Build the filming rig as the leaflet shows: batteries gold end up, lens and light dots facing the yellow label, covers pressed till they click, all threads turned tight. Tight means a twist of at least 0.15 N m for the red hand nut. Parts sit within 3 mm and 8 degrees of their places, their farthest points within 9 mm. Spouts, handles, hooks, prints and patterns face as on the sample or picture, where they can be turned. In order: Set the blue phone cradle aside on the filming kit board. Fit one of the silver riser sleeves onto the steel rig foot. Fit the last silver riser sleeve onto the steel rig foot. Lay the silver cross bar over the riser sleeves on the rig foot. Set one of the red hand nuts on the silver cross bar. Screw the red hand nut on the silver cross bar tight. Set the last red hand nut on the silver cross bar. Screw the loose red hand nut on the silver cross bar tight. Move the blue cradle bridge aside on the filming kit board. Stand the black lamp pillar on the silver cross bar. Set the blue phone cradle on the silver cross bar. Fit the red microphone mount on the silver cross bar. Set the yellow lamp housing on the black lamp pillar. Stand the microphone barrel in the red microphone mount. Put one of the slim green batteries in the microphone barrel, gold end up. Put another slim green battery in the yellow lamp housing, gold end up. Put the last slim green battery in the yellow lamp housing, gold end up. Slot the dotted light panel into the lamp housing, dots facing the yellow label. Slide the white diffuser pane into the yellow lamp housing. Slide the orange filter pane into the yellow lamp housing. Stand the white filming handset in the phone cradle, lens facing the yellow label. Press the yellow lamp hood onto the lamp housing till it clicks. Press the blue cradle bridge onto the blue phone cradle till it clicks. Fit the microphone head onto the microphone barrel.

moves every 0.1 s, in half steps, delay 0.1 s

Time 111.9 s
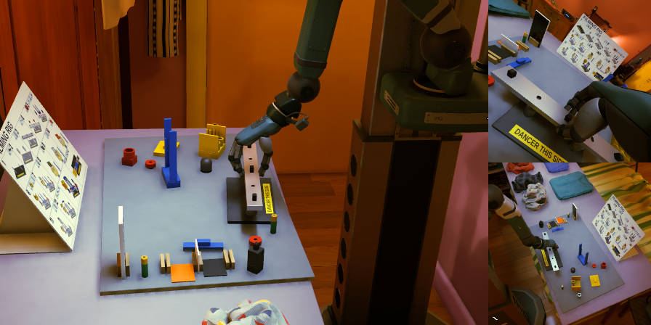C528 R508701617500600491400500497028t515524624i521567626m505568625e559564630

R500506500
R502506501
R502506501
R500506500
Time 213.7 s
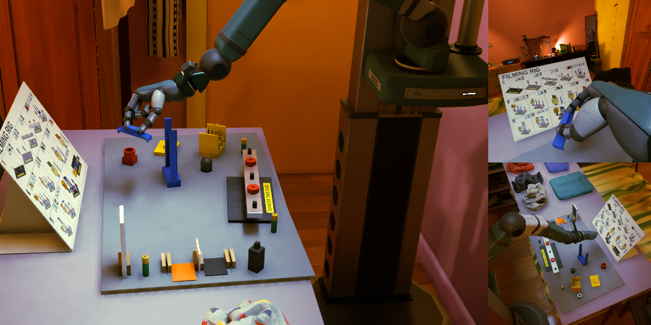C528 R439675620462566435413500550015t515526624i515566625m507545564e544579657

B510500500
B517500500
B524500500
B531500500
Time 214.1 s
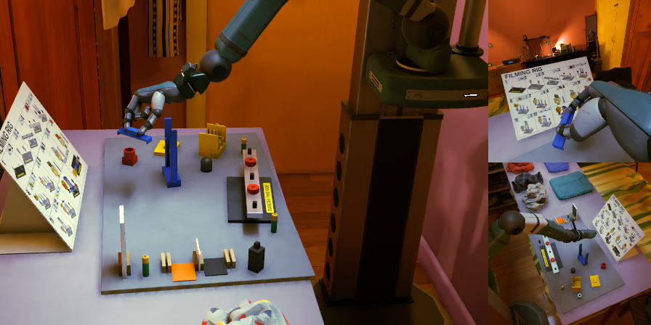C528 R440675616462566435413500550015t515526624i515566625m507545564e544579653

B537500500
B543500500
B549500500
B554500500
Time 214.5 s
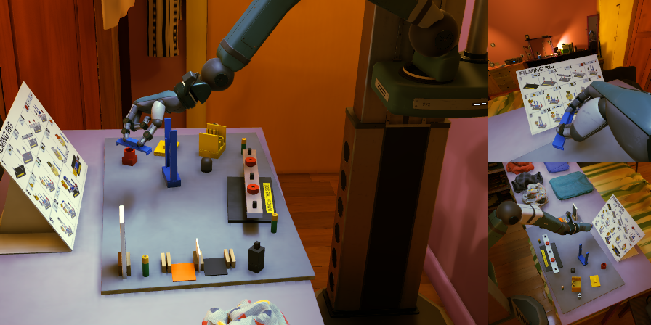C528 R441675601462566435413500550015t515526624i515566625m507545564e546579638

B559500500
B563500500
B566500500
B569500500
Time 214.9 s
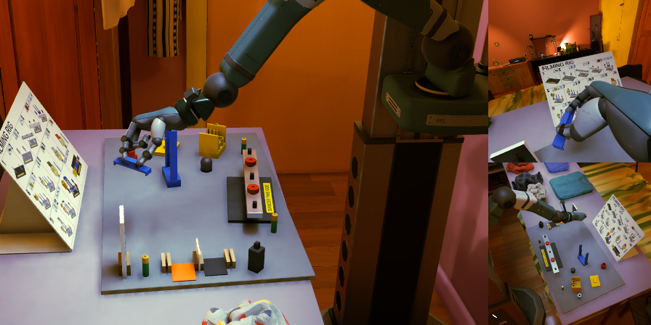C528 R444675576462566435413500550015t515526624i515566625m507545564e549579613

B571500500
B573500500
B574500500
B574500500
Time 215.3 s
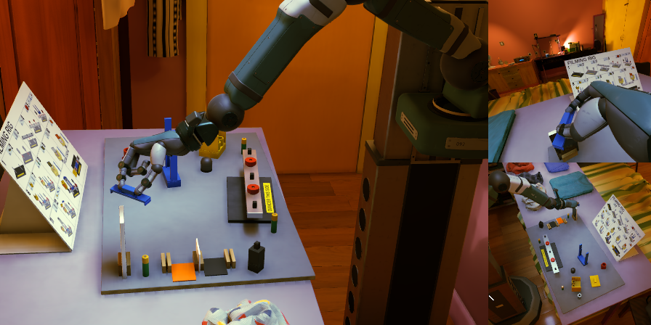C528 R447675546462566435413500550015t515526624i515566625m507545564e552579583

B573500500
B571500501
B569500501
B566500500
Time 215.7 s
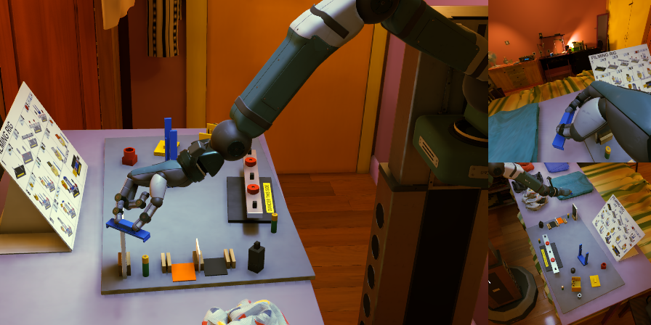C528 R451675514462566435413500550015t515526624i515566625m507545564e555579552

B563500500
B559500500
B555500500
B550500500
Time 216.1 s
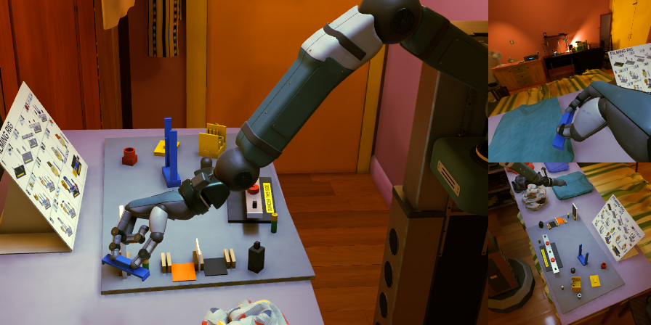C528 R454675487462566435413500550015t515526624i515566625m507545564e558579525

B544500500
B538500500
B531500500
B524500500
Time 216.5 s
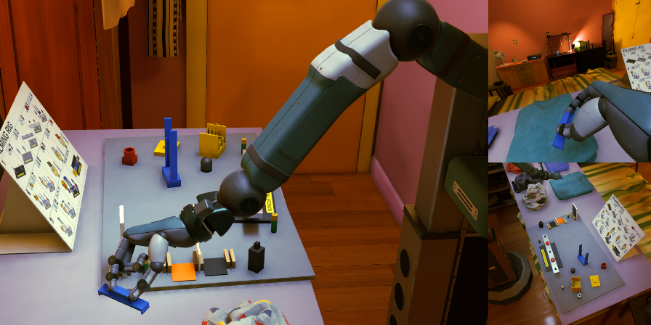C528 R456675467462566435413500550015t515526624i515566625m507545564e560579505

B518500500
B511500500
B504500499
B501500493
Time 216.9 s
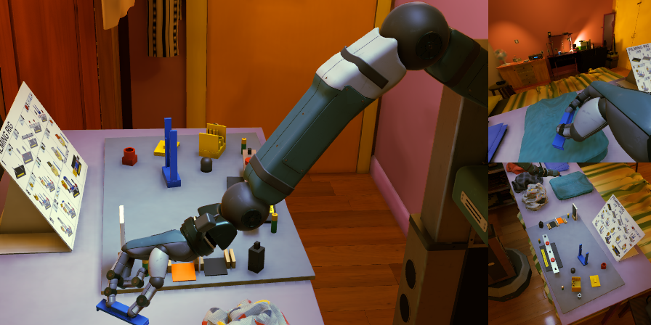C528 R457675459462566435413500550015t515526624i515566625m507545564e561579497

B500500482
B500500469
R500500500 B500500458
B500500448
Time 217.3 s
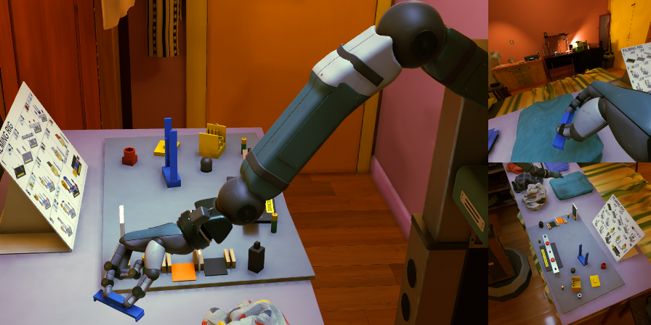C528 R453675467459566437416500554015t515526624i515566625m507545564e559579500

R499500502 B500500439
B500500432
R501500502 B500500427
B500500423
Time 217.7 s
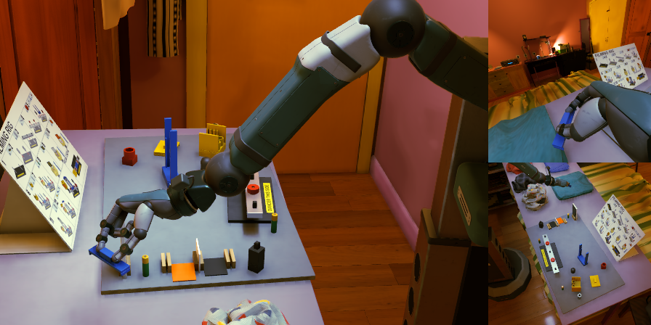C528 R445675499449566445427500568015t515526624i515566625m507545564e555579513

B500500421
B500500422
B500500425
B500500429
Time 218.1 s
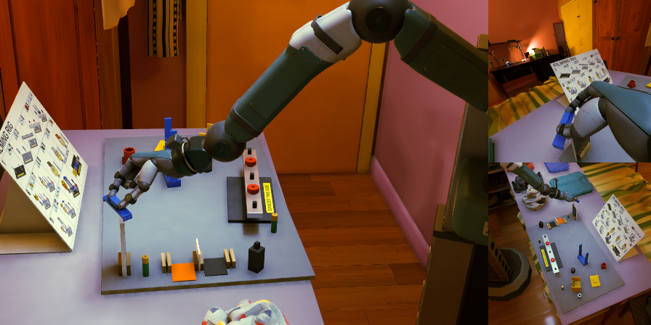C528 R443675543437566458444500583015t515526624i515566625m507545564e553579530

B500500435
B500500443
B500500453
R499500498 B500500464
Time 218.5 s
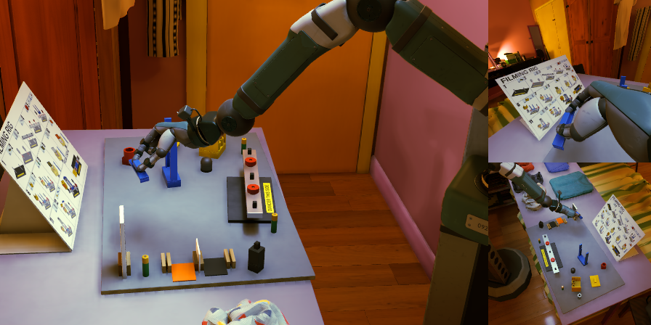C528 R449675579430566471462500592015t515526624i515566625m507545564e555579545

B500500476
B500500487
R499498498
hold
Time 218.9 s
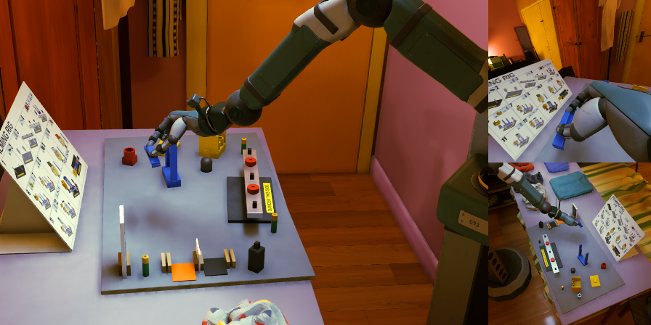C528 R453675593428566477469500595015t515526624i515566625m507545564e556579551

hold
hold
R500502500
R500516500
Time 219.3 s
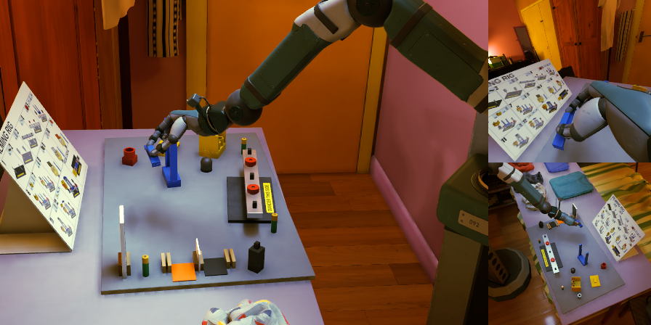C528 R453675593428566477469500595015t515526624i515566625m507545564e556579551

R499534498
R499556498499502502500
R500572500499502504500
R502584499499502504500
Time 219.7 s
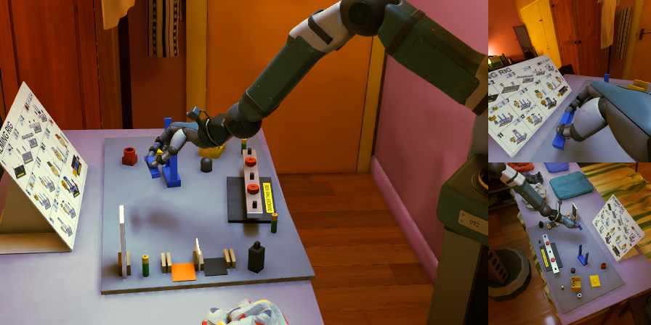C528 R453684592428565477470500595015t515526624i515566625m507545564e553583552

R502592499
R502588499499502502500
R502578499499502504500
R502562499
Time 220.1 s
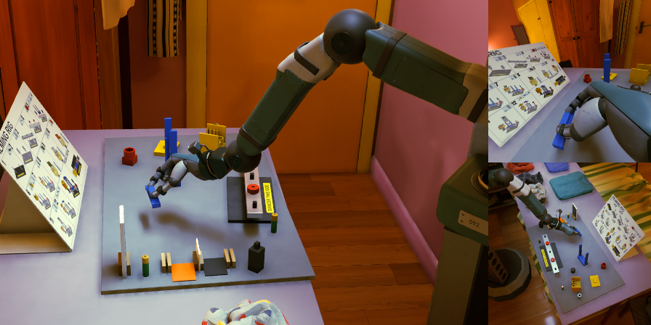C528 R453702592426563477470500596015t515526624i515566625m507545564e548597555

R500550500
R500538500
R502526499499502502500
R502512501
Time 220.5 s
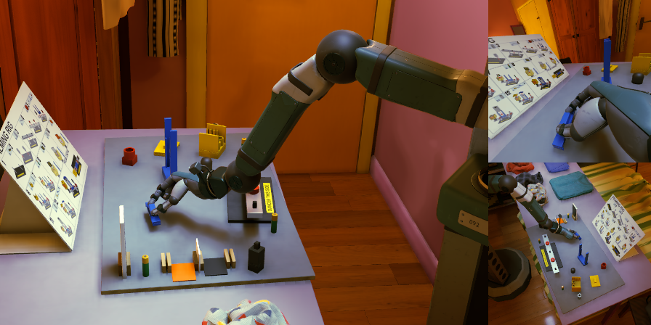C528 R453712592425562477471500596015t515526624i515566625m507545564e545607556

R501504502500500500500
hold
hold
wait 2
R502504499
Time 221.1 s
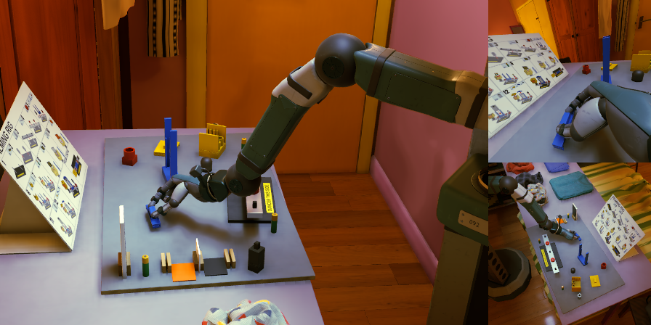C528 R453713592425562477471500596015t515526624i515566625m507545564e545609556

R500508500
R500508500
R500506500
R500506500
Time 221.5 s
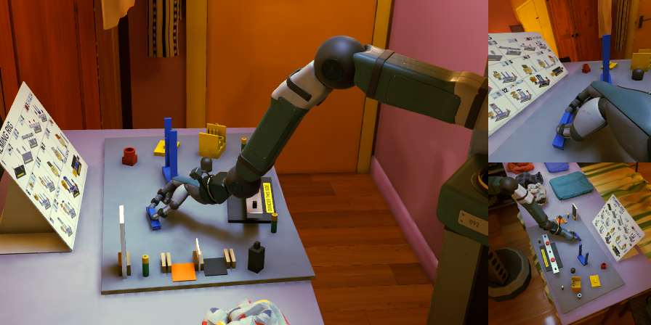C528 R453715592425562477471500596015t515526624i515566625m507545564e545610556

R500506500
hold
hold
Rt501509498i501492498m500500499
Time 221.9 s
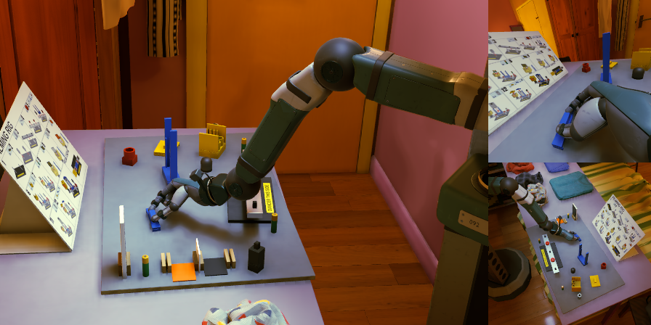C528 R453716592425562477471500596015t515526624i515566625m507545564e545611556

Rt500503499i500497499
Rt500499500i500501500m500500501
Rt500497500i500503500m500500501
Rt500495500i500505500
Rt500492500i500509500m500499504
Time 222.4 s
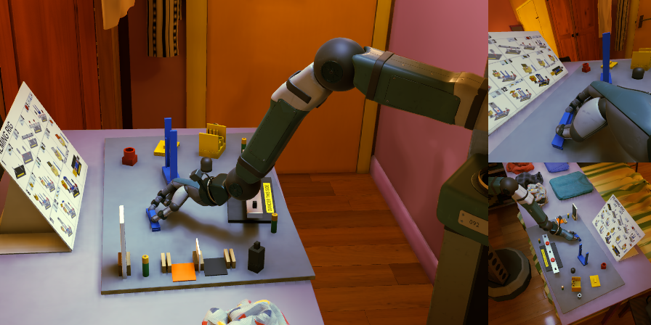C528 R453716592425562477471500596017t515524624i515568625m507545564e545611556

Rt500494500i500507500m500500506
Rt500497500i500504500m500500506
Rm499500506
hold
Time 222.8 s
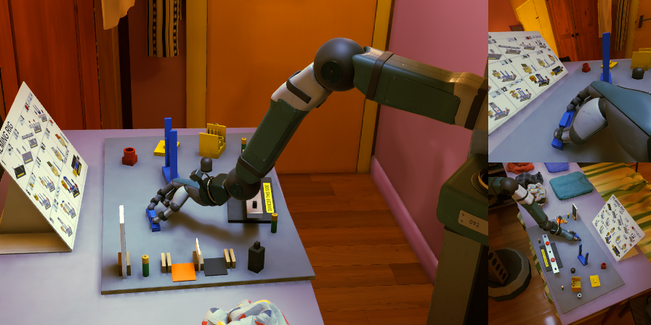C528 R453716592425562477471500596027t515518624i515576625m507544569e545611556

Rm500499503
R500498500m500500502
R500494500i500499500
R500486500t500501500
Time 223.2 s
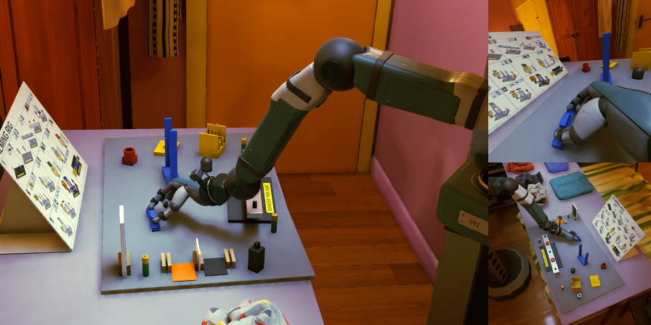C528 R453716592425562477471500596027t515517624i515576625m506543574e545611556

R500478500
R500472500
R502468499
R500472500
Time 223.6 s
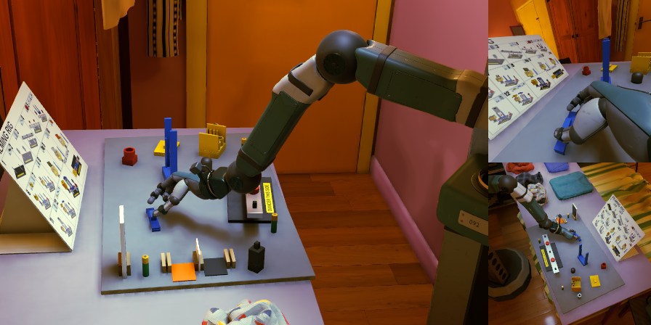C528 R453711592425562477471500596026t515518624i515575625m506544574e545607556

R500480500
R499490498
hold
hold
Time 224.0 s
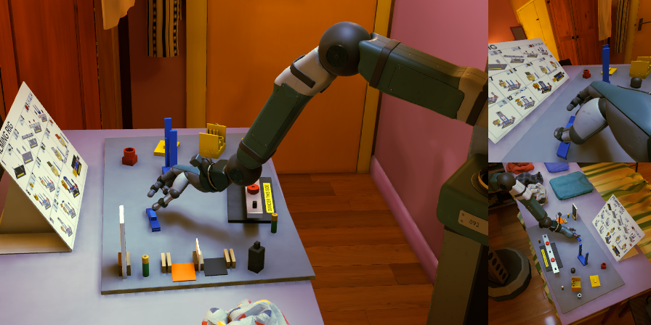C528 R453707592425562477471500596026t515518624i515575625m506544574e546604555

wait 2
Rt500499500i500502500m500500501
Rt500493501i501509501m500501510
Rt500482501i502519501m499513533
Rt500474499i505523500m499541547
Rt500476498i506521498m500554540
